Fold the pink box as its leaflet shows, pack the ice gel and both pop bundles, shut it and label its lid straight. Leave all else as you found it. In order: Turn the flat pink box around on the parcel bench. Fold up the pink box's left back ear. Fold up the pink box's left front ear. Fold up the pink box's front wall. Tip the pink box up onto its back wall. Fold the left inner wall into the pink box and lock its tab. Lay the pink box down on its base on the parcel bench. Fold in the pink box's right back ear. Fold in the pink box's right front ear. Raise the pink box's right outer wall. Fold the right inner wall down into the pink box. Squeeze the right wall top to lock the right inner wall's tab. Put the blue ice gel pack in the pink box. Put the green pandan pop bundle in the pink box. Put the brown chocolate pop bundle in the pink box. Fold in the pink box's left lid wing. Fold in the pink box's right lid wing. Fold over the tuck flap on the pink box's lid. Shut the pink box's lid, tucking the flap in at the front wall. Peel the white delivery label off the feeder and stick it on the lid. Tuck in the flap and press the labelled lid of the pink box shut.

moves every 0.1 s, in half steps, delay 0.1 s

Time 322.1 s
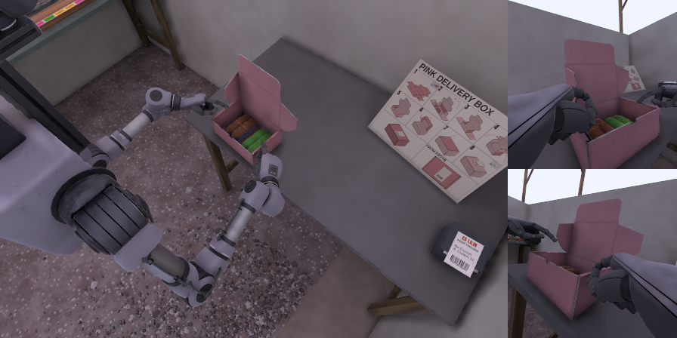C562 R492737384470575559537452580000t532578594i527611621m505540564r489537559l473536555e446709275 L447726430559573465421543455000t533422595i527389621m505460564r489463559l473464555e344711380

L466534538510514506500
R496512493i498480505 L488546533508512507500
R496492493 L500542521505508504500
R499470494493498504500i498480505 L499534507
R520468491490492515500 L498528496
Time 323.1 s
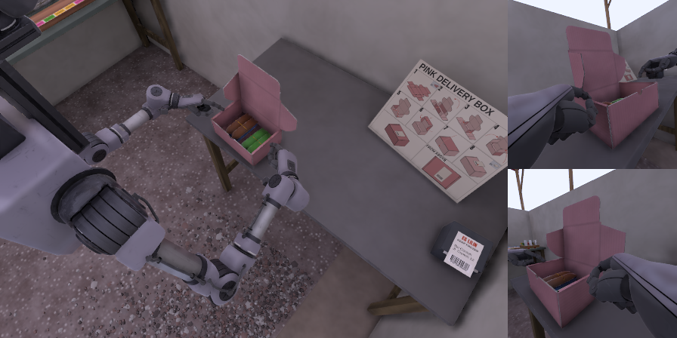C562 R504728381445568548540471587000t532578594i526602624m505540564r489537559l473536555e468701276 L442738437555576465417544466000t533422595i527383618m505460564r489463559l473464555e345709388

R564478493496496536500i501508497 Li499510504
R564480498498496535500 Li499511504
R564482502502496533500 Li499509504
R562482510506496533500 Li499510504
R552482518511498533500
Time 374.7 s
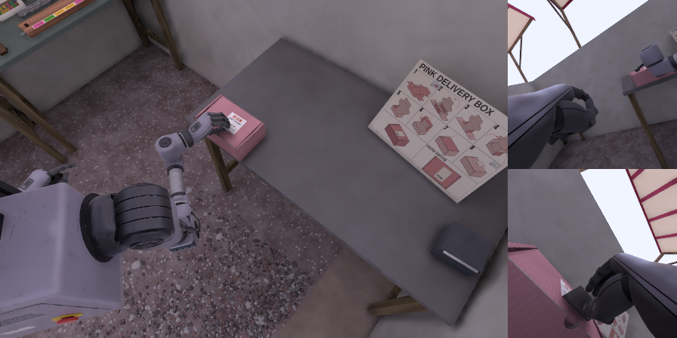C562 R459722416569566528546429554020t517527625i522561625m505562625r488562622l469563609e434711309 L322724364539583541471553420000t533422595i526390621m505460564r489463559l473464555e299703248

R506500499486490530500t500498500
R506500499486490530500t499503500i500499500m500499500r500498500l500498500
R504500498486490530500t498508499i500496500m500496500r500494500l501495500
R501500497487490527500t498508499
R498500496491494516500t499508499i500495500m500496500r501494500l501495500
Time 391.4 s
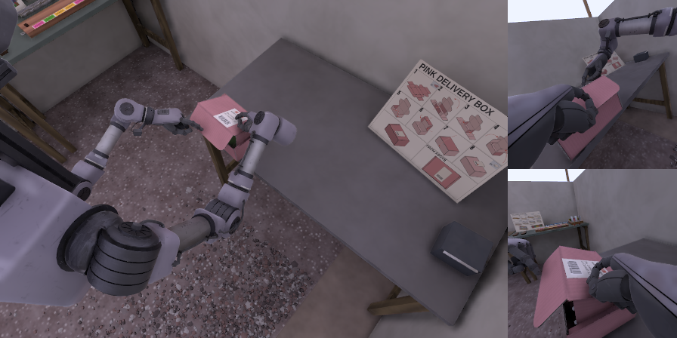C562 R476721406435576498495498600000t532578594i526610621m505540564r489538558l473536554e465698316 L422726405539590483410534471000t533422595i526389621m505460564r489463559l473464555e337711347

L492544489
L498532496
hold
hold
L500500500
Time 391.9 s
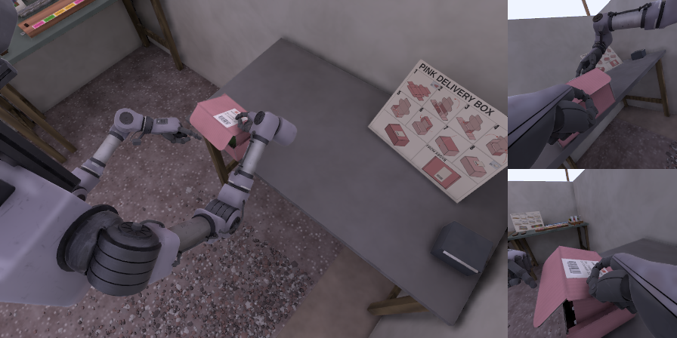C562 R476721406435576498495498600000t532578594i526610621m505540564r489538558l473536554e465698316 L421732404539590483410534471000t533422595i526390622m505460564r489463559l473464555e335711344

L503500501
R501500502 L510496506499506503500
R504498503 L521492514496514505500
R505494504 L524492524495518507500
R506490506 L521494527495516507500
R505490504 L520498525497510504500
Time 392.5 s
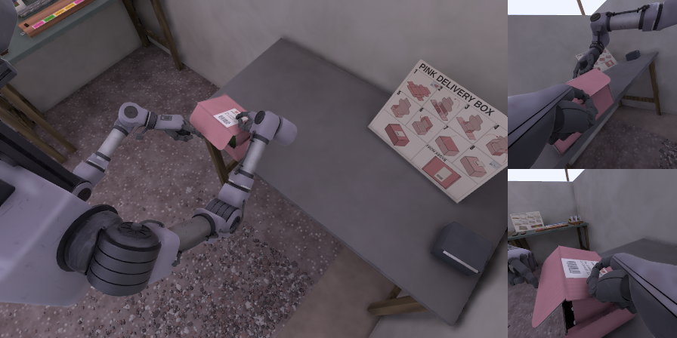C562 R476721407435576498495498600000t532578594i526610621m505540564r489538558l473536554e466697317 L425731407534591477407529479000t533422595i526390622m505460564r489463559l473464555e342709353

R505490504 L521498523498504501500i500499499
R506492503 L524500524
R506492506 L527496524
R505494504 L524486524502496499500
R504496503 L523476522504492498500i500497499
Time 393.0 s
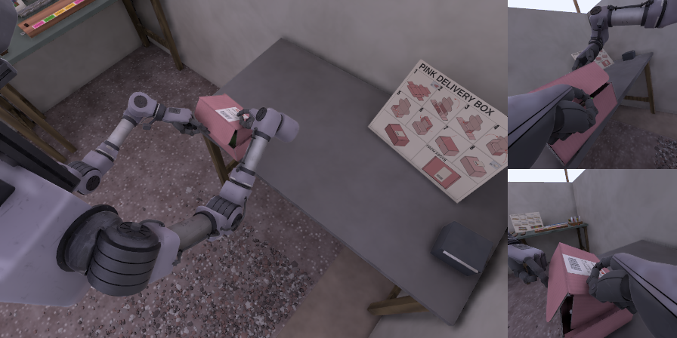C562 R478718408435576498495498600000t532578594i526610621m505540564r489538558l473536554e467696318 L431730413533591475406529482000t533422595i526392622m505460564r489463559l473464555e349706359

L522474520504490495500
L522478516503486494500
R496508497t500499503i500499501 L519480510503484494500
R493512495t500498504i500498501 L516482505503486494500i501492497
R490512494t500497505 L510486502503490494500i501489497
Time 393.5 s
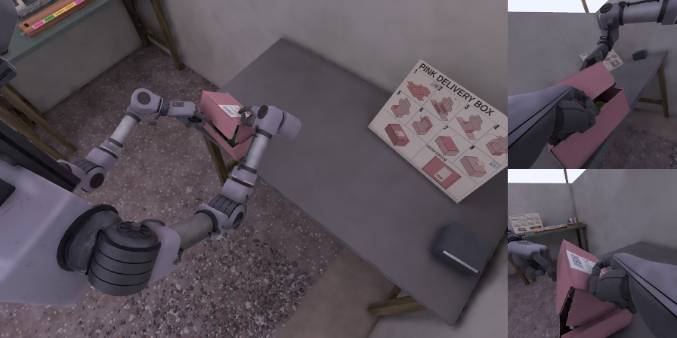C562 R479717408435576499495497600000t533581591i527613620m505540564r489538558l473536554e468695319 L436726416537591481409532473000t533422595i525402625m505460564r489463559l473464555e351706358

Rt500495505i500496502 L505488502i501486496
Rt500495506i499495502 Li502483495
Rt500494506 L504490503501500497500i502480494
Rt500494507 Li502479493
Rt500493507i499495502 Li502477492
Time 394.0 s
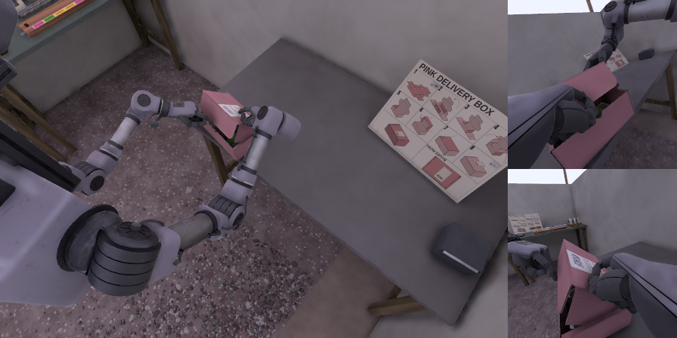C562 R479717408435576499496497600000t533581591i527612621m505540564r489538558l473536554e468695318 L437726416538591483410532472000t533422595i525403625m505460564r489463559l473464555e351706358

Rt499493508 Li503476491
Rt499492508i499495502 L500492500i503475490
R494510497t499492508 L495512496500500500500i503474489
R495508496t499492508 L492530493498502505500i503474488
Ri500496501 L500528500498502510500i502477489
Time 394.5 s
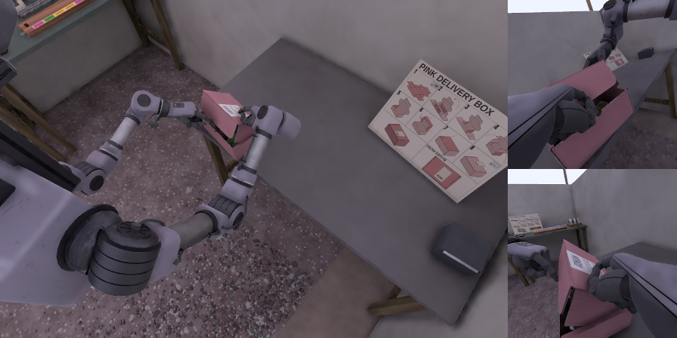C562 R479717409435576499496498600000t532577596i526609622m505540564r489538558l473536554e468695319 L435730416535592482409530472000t533422595i527388621m505460564r489463559l473464555e350706357

R494510494 L512514510498502513500i502482489
R493512495 L516508512498502513500i502485490
R491516491t500497503 L511512508497502511500i501489492
R489518488i500499500 L505518502498502505500
R487518489t500499501 L502518499i501494496
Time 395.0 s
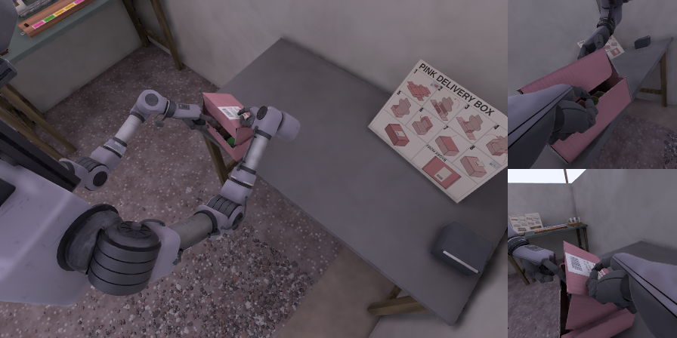C562 R478718408435576499495498600000t532574598i526609622m505540564r489538558l473536554e467696318 L437734418525595479406519473000t533422595i528377615m505460564r489463559l473464555e355704361

R491514491t501499500 L502512499i500496498
Rt501500500 Li500498499
Rt501503497 Li500499500
Rt500504496 Li500499500
Ri500496502 Li500500501
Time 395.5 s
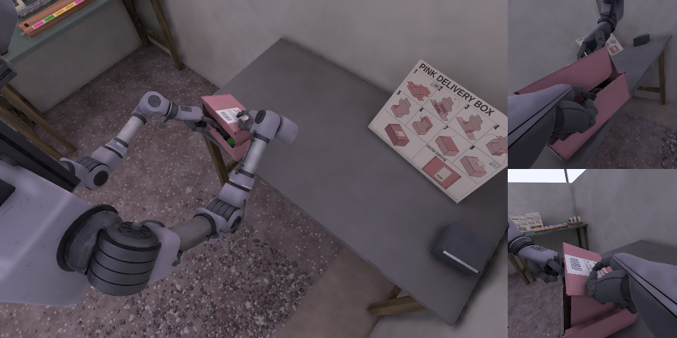C562 R477720407435576499495498600000t533575598i527611621m505540564r489538558l473536554e466697317 L437737418525595479406519473000t533422595i528379616m505460564r489463559l473464555e355704361

R497504499 Li500501500
Rt500501499 Li500503501
Li500504501
hold
Li500501500
